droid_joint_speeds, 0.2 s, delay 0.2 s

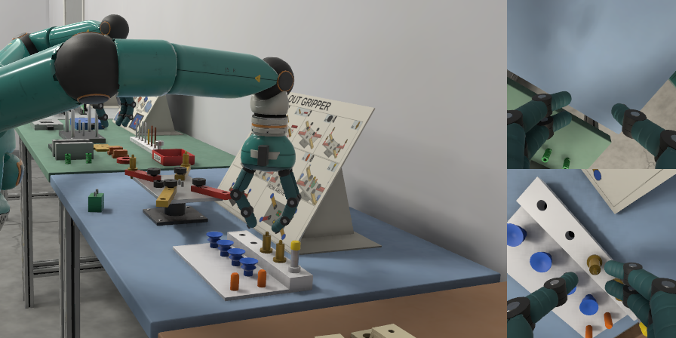R joints 132 80 -104 78 111 -85 53, 582 -373 929, 1 1 -100, 86 -51 0, 27, tips 0 -23 146, 12 21 147, -12 22 147. L joints 134 104 -81 121 -64 101 -94, 392 335 1005, 0 0 -100, -78 -63 0, 41, tips 0 30 145, 12 -29 146, -12 -29 146. Torso joints 366. Base. Camera 250 -1367 1217, 29 94 -19, 96 -29 5

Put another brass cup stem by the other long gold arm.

[-0.09, 0.00, 0.00, 0.04, -0.03, 0.09, 0.02, 0.84, 0.000, 0.000, 0.000, 0.000, 0.000, 0.000, 0.000, 0.000, 0.000, 0.00, 0.00, 0.00, 0.00, 0.00, 0.00, 0.00, 0.67, 0.000, 0.000, 0.000, 0.000, 0.000, 0.000, 0.000, 0.000, 0.000, 0.000, 0.000, 0.000, 0.00]
